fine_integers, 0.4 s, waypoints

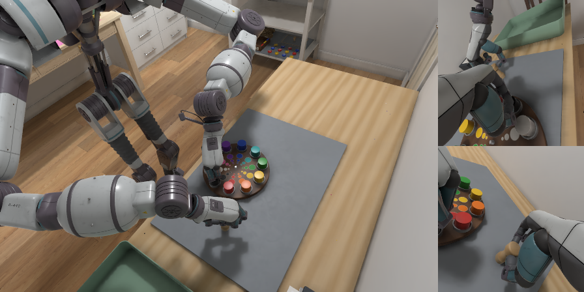R 692 -219 57, 1 1 -100, 82 58 1, 14, tips 25 34 132, 26 82 135, 9 55 79. L 556 -88 64, 0 0 -100, -65 76 0, 0, tips 24 -49 133, 29 -64 134, 9 -56 79. Base. Camera 930 -486 846, -42 50 -76, 82 56 -8
69193,-21903,5698,14437,27888,149,1406,2537,3398,13208,2578,8161,13488,870,5527,7892,55579,-8757,6409,10811,-29495,48,0,2366,-4929,13255,2859,-6353,13417,892,-5591,7894,0,0,0

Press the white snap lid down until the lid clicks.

69078,-21804,5709,14419,27860,133,0,2508,3835,13039,2701,7411,13173,871,5553,7887,52224,-6247,5093,10773,-29525,27,0,2569,-5677,12912,2935,-5751,13163,891,-5605,7955,-31,22,4
